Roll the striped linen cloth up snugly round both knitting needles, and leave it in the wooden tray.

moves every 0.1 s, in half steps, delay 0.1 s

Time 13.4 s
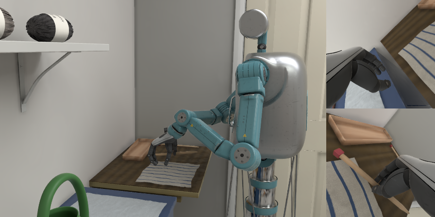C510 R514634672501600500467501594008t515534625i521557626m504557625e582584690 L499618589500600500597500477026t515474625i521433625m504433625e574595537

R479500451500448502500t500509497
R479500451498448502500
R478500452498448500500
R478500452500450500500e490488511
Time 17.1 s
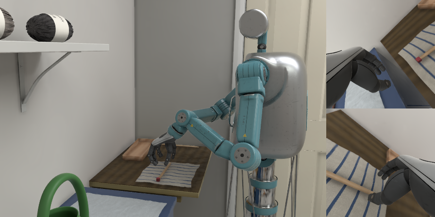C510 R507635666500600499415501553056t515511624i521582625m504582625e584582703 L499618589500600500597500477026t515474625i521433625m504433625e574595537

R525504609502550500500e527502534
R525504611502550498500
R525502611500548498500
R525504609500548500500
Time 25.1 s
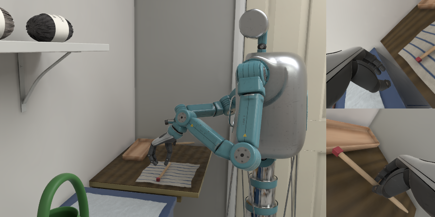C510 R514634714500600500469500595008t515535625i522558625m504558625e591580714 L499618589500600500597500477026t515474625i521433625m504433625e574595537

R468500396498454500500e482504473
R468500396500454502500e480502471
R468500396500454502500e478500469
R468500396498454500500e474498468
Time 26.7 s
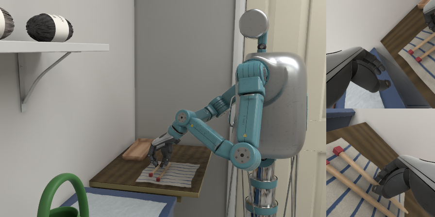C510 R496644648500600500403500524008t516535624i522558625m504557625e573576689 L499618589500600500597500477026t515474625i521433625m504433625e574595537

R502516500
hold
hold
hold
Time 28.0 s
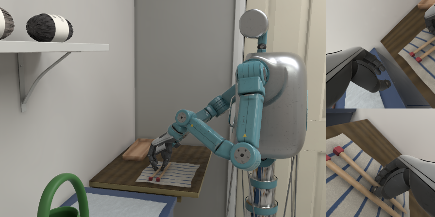C510 R496646648500600499403500524015t516531624i521562626m504562625e573576688 L499618589500600500597500477026t515474625i521433625m504433625e574595537

R498478500m500501500 L484508516
R499464506t499495500i500505500m500505500 L469516532
R500454514t500495500 L457526546
R497458536 L451532560500502500500
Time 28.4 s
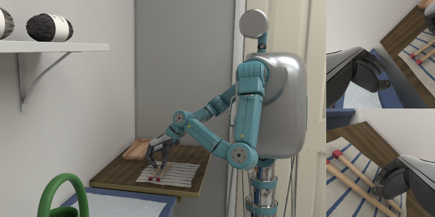C510 R496641648500600499403500524021t515529624i521565625m504565625e573574692 L495621593500600500597500477026t515474625i521433625m504433625e569596543

R493474562 L450534568
R493486578 L457536577
R493490576 L470536585
R495494560e508486542 L484534583
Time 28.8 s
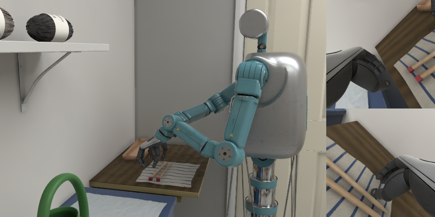C510 R494636661500600499403500524026t515526624i521568626m504567625e575572703 L485628608500600500597499477026t515474625i521433625m504433625e560597557

R496496540 L493530576e477496545
R497496524 L497524560e473492522
R499500510 L498516540e476492511
L499510522e487496506
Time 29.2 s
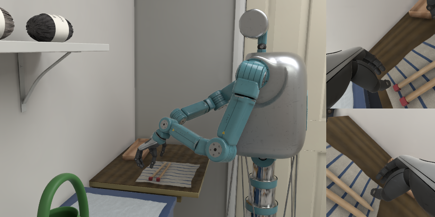C510 R494635669500600499403500524026t515526624i521568626m504567625e575571707 L483634623500600499597500477026t515474625i521433625m504433625e555596564

hold
L500500502
hold
hold
R496514501 L494514501
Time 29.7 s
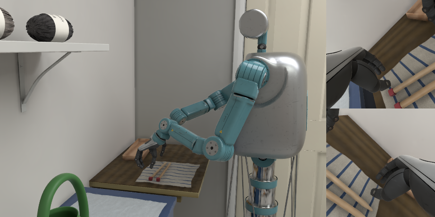C510 R494635669500600499403500524026t515526624i521568626m504567625e575571707 L483635625500600500597500477026t515474625i521433625m504433625e554596564

R490528503 L488530502
R488538502 L485538504
R488540502 L488540502e488494500
R492536503 L492536503e485494494
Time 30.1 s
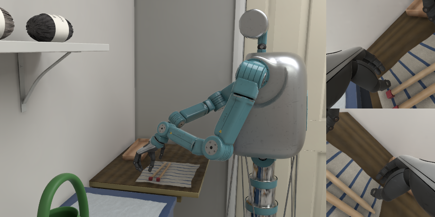C510 R492640670500600499403501524026t515526624i521568626m504567625e575572703 L480640625500600500597500477026t515474625i521433625m504433625e554596566

R496530499 L496530499e489496492
R498522500 L500522500
R500516500 L500516500
hold
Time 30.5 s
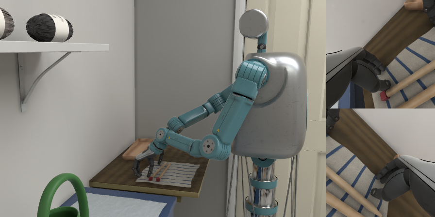C510 R491646670500600499403501524026t515526624i521568626m504567625e574573699 L479646625500600500597500477026t515474625i521433625m504433625e552595565

R500504500 L500506500
hold
Rt500505500i500495500m500495500 Lt500494500i500504500m500505500
hold
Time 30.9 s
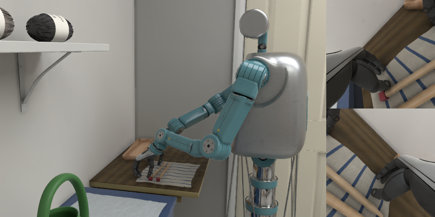C510 R491647670500600499403500524025t515527624i521567625m504566625e574574699 L479647626500600500597500477026t515474625i521434625m504434625e551595565

Rt500505500i500495500 Li500504500m500505500
Rt500505500i500495500m500495500 Lt500493499i500504500m500505500
Ri500495500m500495500 Lt500493499i500504500m500505500
Rt500505500i500494500m500495500 Li500504500m500505500
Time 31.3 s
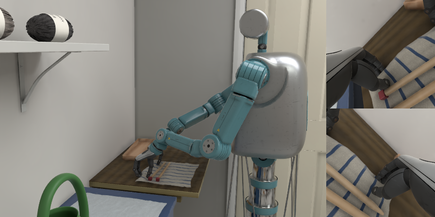C510 R491647670500600499403500524013t515532625i521560626m504560625e574574699 L479647626500600500597500477014t515469625i521439625m504441625e551595565

Rt500505500i500494500m500495500 Lt501495500i500505500m500505500
Rt500505500i500494500m500495500 Lt501495500i500504500m500505500
Rt500506500i500494500m500495500 Lt500495500i500505500m500505500
Rt500506499i500494499m500495500 Lt500494500i500505500m500505500
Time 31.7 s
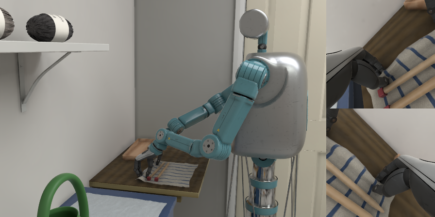C510 R491647670500600499403500524002t515536625i521554626m504554625e574574699 L479647626500600500597500477005t515465625i521444625m504447625e551595565

Rt500507499i500493498m500495500 Lt500493500i500505500m500505500
Rt500508499m500495500 Lt501492500i500505500m500505500
Rt500506500m500496500 Lt501491499i500505499m500504500
Rt501507498i499495499m500498499 Lt501490499i500505499
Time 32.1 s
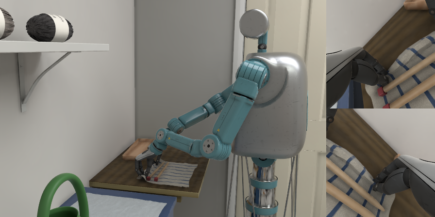C510 R491647670500600499403500524000t515539626i522551626m504549626e574574699 L479647626500600500597500477000t515462626i521449626m504451626e551595565

Rt501513495i498491497m501496497 Lt501490496i500505498m500503498
Rt502518493i498489496m501494497 Lt501483494i499510496m500505497
Lt502478492i498512495m500507496
Lt502477493
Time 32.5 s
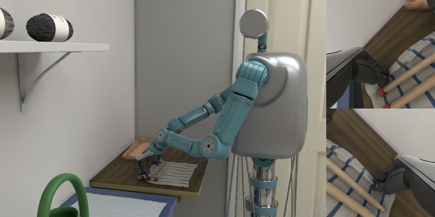C510 R491647670500600499403500524000t514539625i522550626m504549626e574574699 L479647626500600500597500477000t515462626i522451625m504452626e551595565

Ri498490496
hold
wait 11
R502502502 L501504496
R506488503 L505490495
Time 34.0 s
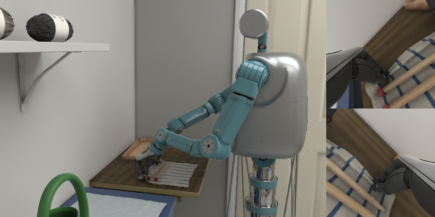C510 R491647670500600499403500524000t514539625i521550625m504548626e574574699 L479647626500600500597500477000t514462626i520451625m503453625e551595565

R510474501 L509476495
R510466501 L511466495
R510470499 L509470495
R506482501 L505482497
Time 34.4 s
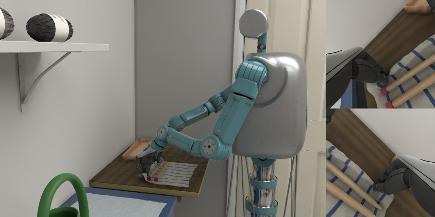C510 R492642669500600499403500524000t514539625i521550625m504549626e575573703 L481642625500600500597500477000t514462626i520451625m503453626e552595563

Lm502505497
R500500502
hold
hold
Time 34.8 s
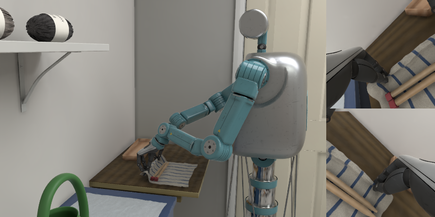C510 R493640669500600499403500524000t514539625i521550625m504549626e575573704 L482640625500600500597500477000t514462626i520451625m504452626e553595563

hold
hold
hold
hold
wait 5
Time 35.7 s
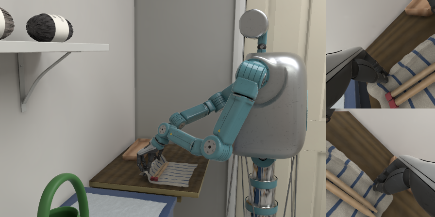C510 R493640669500600499403500524000t514539625i521550625m504549626e575573704 L481640625500600500597500477000t514462626i520451625m504452626e552595563

hold
hold
hold
hold
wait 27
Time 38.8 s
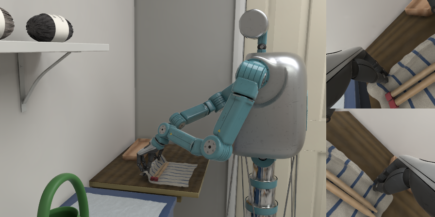C510 R493640669500600499403500524000t514539625i521550625m504549626e575573704 L481640625500600500597500477000t514462626i520451625m504452626e552595563

hold
R514496498 L515496496
R531494494 L530494490
R546496488 L546496486
R554502488e525508526 L553500485
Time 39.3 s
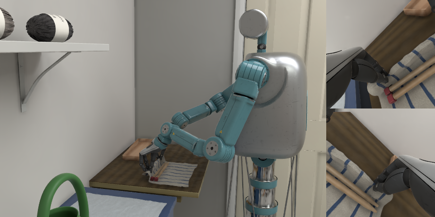C510 R498639668500600499403500524000t514539625i521550625m504549626e579574707 L487639624500600500597500477000t514462626i520451625m504452626e556596560

R550510487 L548510487
R540516490 L540518490
R527520494 L527518492
R517516496 L517516494
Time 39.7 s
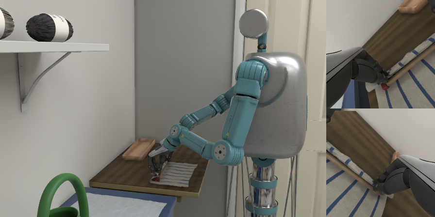C510 R507642666500600500403500524000t514539625i521550625m504549626e583577710 L496642622500600500597500477000t514462626i520451625m504452626e563598557

R508508499
L502504498
hold
hold
hold
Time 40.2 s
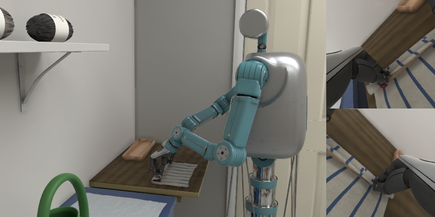C510 R508643666500600499403500524000t514539625i521550625m504549626e584577710 L497643621500600500597500477000t514462626i520451625m504452625e564598556

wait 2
Rt502515495i500492497m500497498 Lt503481494i500508497m500504498
Rt502506497i500500499m500504499 Lt502492497i501496501m500496499
Rt501496499i500510501m500511500 Lt501503498i500490501m500488500
R498500500t501493499i499509500m500512500 Lt501506498i499492499
Rt500491500i500511499 Lt501508498i500488500m500488501
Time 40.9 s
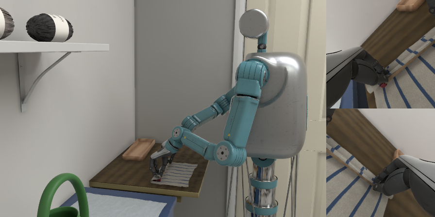C510 R508643666500600500403500524005t515537624i521557626m504558625e584577710 L497643621500600500597500477003t515463625i521445626m504444624e564598556

Rt500495500i500505499 Lt500506500i500492500m500491501
Ri500502500 Lt500502500i500496500m500492501
hold
R504492499 L504494499i500501500
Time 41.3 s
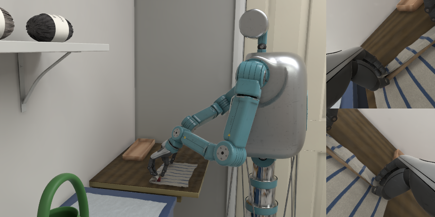C510 R508643666500600500403500524015t515532624i521562625m504561625e584577710 L497643621500600500597500477016t515468624i521438625m504436625e564598556

R510482497i500501500m500501500 L510484497t500501500i500499500m500496501
R525474493t500494500i500506500m500506500 L523474493t500506500i500494500m500495500
R542470490 L542468490m500498500e518500476
R565472483 L565472483
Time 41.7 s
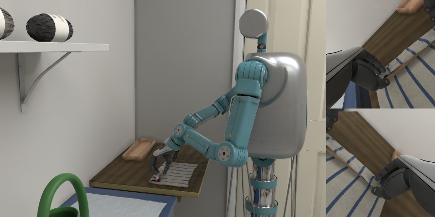C510 R513638664500600499403500524023t515528624i521566625m504566625e586577713 L502638620500600500597500477025t515472624i521434625m504431625e566598553

R584478478e535508525 L586478478m500501500
R591482475 L592482475m500501500
R586484476 L586484478
R569488482 L567488481
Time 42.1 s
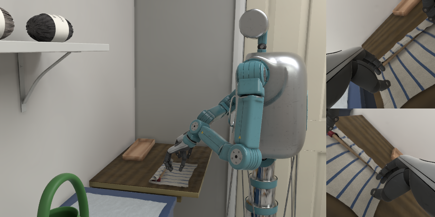C510 R531634660500600499403500524026t515526624i521567625m504567625e594580717 L520634616500600500597500477027t515474624i521433625m504432625e579598546

R546492488 L546492486
R525496493 L525496493
hold
L502500500
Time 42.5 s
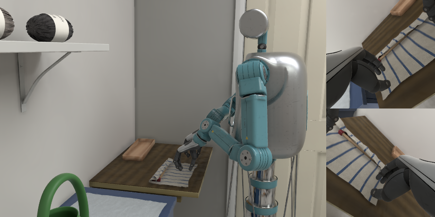C510 R538632658500600499403500524026t515526624i521567625m504567625e597581718 L527633614500600500597500477027t515474624i521433625m504432625e584597543

hold
Ri500501500m500501500 Lt500501500i500499500m500499500
R488500498500496500500t500494500i500506500m500506500 L490500503500504500500t500507500i500493500m500494500
R472502496500490500500t500488501i500512500m500512500 L475502508500506500500t500512500i500488500m500488500
R449504493500484500500t500488500i500511500m501511500e466484497 L451504515500508500500t500511500i500489500m500489500
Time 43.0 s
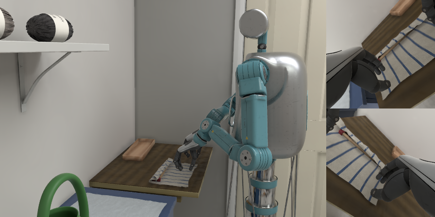C510 R537633658500600499403500522032t515523624i521571626m504571625e595580718 L526633614500600500597500475034t515477624i521429625m504429625e581597544

R429506490500478500500e455478492 L434506521500512500500
R413506488500472500500m500503500e450474485 L420506525500516500500
R405506486500470500500t500499500e447472478 L411506526500518500500
R407508487500472502500e449474475 L416508524500516500500
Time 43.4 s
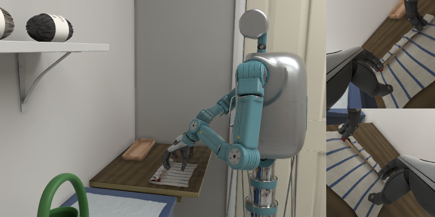C510 R521634656501600500400501505051t515514624i521580626m504580626e585575714 L511634619500600500594500466051t515486624i521420625m504420625e568597548

R417514490498476502500 L426514522502514500500
R438524495498482502500 L445524516502510500500
R462536499 L468536510
R484540502500498500500 L487536504
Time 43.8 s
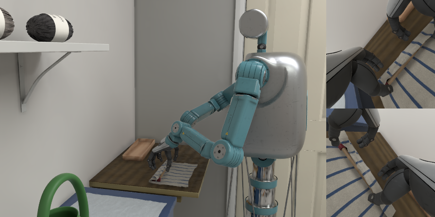C510 R506637654500600499400500490052t515513624i521580626m504580626e578572710 L498637622500600500591500458052t515486624i521420625m504420625e560596551

R498532500 L498530500
R502520498 L502520500
hold
hold
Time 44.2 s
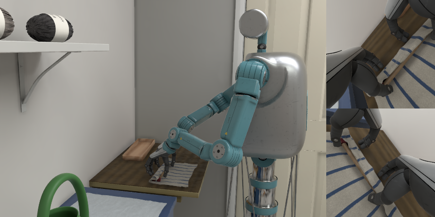C510 R504644653501600499401501489052t515513624i521580626m504580626e578574706 L496644623500600500591500457052t515486624i521420625m504420625e560596552

R502500500 L502498498
R512500500 L513498496
R521498495 L521496495
R525496493 L527496494
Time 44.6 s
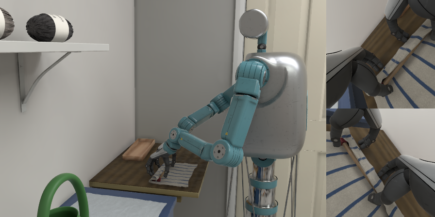C510 R506644653500600499401500489052t515513624i521580626m504580626e580575707 L498644622500600500591500458052t515486624i521420625m504420625e562596551

R525498493 L527496492
R527498494 L527500492
R527500492 L527500492
R525500493e509502509 L527500494e512498484
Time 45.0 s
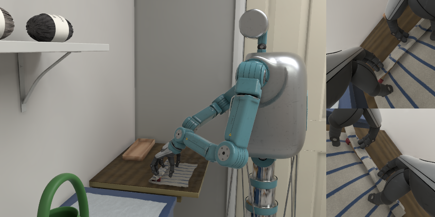C510 R511643652500600499401500489052t515513624i521580626m504580626e583577709 L503643621500600500591500458052t515486624i521420625m504420625e566597548

R523500495e505500509 L523500493
R513500496 L513500496
hold
hold
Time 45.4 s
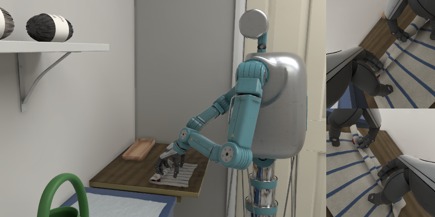C510 R515643651500600499401500490052t515513624i521580626m504580626e583577710 L507643620500600500591500457052t515486624i521420625m504420625e567597546

hold
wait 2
R508504497 L508504499
R519508495 L517508496
R523512495 L521512495
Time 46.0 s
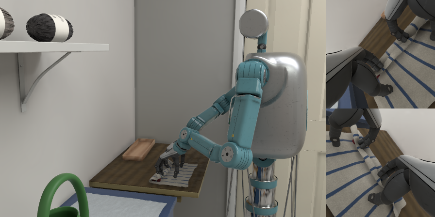C510 R516644650500600499401500489052t515513624i521580626m504580626e584578710 L508644620500600500591500458052t515486624i521420625m504420625e568597546

R523512495 L519512495
R525510493 L519510495
R529506492 L523508493
R531502492 L527504492
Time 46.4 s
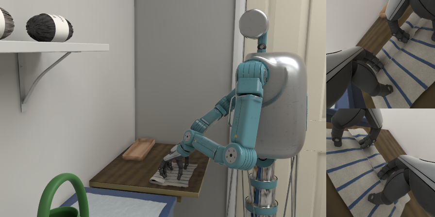C510 R521646649500600499401500489052t515513624i521580626m504580626e588580711 L513646619500600500591500458052t515486624i521420625m504420625e572597544

R534496491t500503500i500497500m500497500 L527500492t500496500i500503500m500503500
R531484492t500509500i500491500m500491500 L527498492t500491500i500508500m500509500
R531472496500502500500t500512500i500488500m500488500 L527492492t500488500i500512500m500512500
R529464512500514500500t500502500i500499500m500499500e512496518 L527478492500498500500t500498500i500501500m500501500
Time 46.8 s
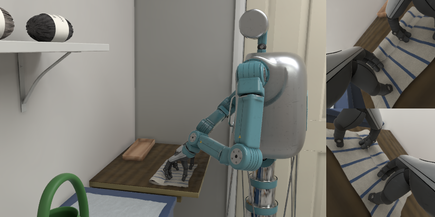C510 R528644648500600499401500490041t515518624i521574626m504575626e591581713 L519645617500600500591500458041t515481624i521425625m504425625e576597542

R530464529500528500500t501506499i500496499m500498499 L525466493500494500500t501494499i500503499m500501499
R531468537500534500500t500502500i500497500m500496500 L523458491500484500500t500498500i500504500m500504500
R531474539500536498500t500503500i500495500m500495500 L524458489498476500500t500497500i500504500m500505500
R525478534500532498500t500499500i500501500m501500500 L522466489498476500500t500498500i500503500m500504500
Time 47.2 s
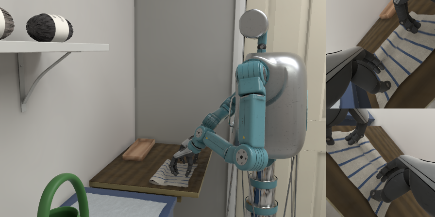C510 R535636654500600499400500509030t515524624i521569625m504570625e596582717 L524638615500600500594500465030t515475624i521431625m504430625e582597542

R518484527502524500500t500505499i500497499m500499499 L515478492500480500500t500496500m500501500
R510492514502512500500t500501500i500499500m500499500 L507488495500488500500t500499500i500501500
Rt500502500i500498500 Lt500498500i500501500m500501500
Rt500505499i500496499m500497499 Lt500501500
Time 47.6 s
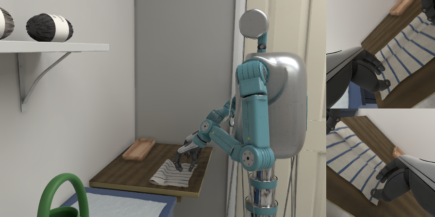C510 R538634658500600500403500524026t515526624i521567625m504568625e598582717 L527634614500600500597500477026t515473624i521432625m504432625e586598544

Rt501511497i500492498m500495498
R500502500t500499500i500501500m500499500 L500502502
R498516502i500504501m500502501 L496514501m500499500
R494532501t499494502 L492530503
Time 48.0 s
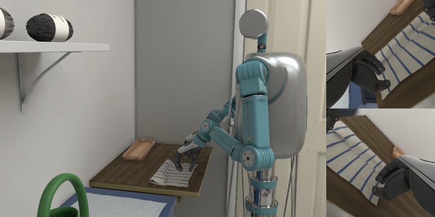C510 R538634658500600500403500524018t516531623i521564624m504565624e598583717 L527634614500600500597500476026t515473624i521433625m504433625e586598544

R494542501e499504492 L490542503
R494544501 L490544503
R496538501 L492538501
R498530500 L496530501
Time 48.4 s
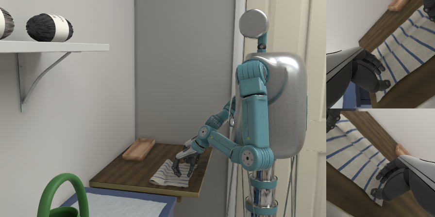C510 R536643659500600500403500524025t515527624i521567625m504567625e599584715 L525643614500600500597500476026t515473624i521433625m504432625e585598545

R498522500 L498524500
R500518500 L500518500e495500495
L500510500
hold
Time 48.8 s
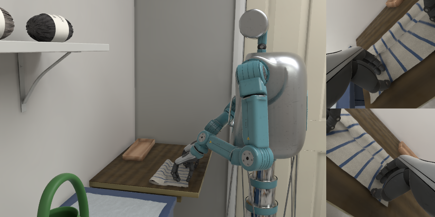C510 R536647659500600500403500524025t515527624i521567625m504567625e599585714 L524647614500600500597500476026t515473624i521433625m504432625e585598545

R500502500
Rt500505500i500496500m500495500 Lt500496500i500503500m500505500
hold
Ri500496500m500495500 Li500503500
Rt500504500i500496500m500495500 Lt500496500i500504500m500505500
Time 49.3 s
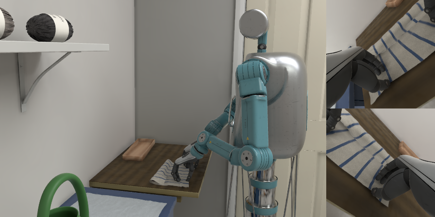C510 R536647659500600500403500523018t515530624i521564625m504563625e599585714 L524647614500600500597500476021t515472624i521436625m504436625e585598545

Rt500504500i500496500m500495500 Lt500496500m500505500
Rt500504500i500496500m500495500 Lt500496500i500504500m500505500
Rt500504500i500496500m500495500 Lt500495500i500504500m500505500
Rt500504500i500496500m500495500 Lt500495500i500504500m500505500
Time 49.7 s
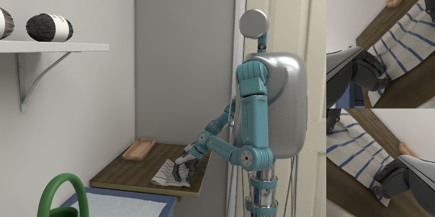C510 R536647659500600500403500523009t515534624i521559625m504557625e599585714 L524647615500600500597500476014t515469625i521440625m504442625e585598545

Rt500505500i500495500m500495500 Lt500494500i500504500m500505500
Rt500505500i500495500m500495500 Lt500493500i500504500m500505500
Rt500505500i500495500m500495500 Lt500493499i500504500m500505500
Rt500505500i500495500m500495500 Lt500492499i500504500m500505500
